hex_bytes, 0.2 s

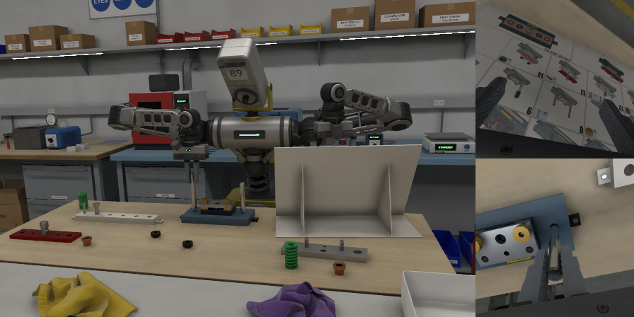R -166 330 1360, 0 100 0, -97 0 25, 15. L 291 260 1273, 0 100 0, 100 0 10, 110. Base. Camera 467, -1 19 98, 100 4 0

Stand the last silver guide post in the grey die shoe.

7FD7FF80A800800800FF0800800800800800800000800800800
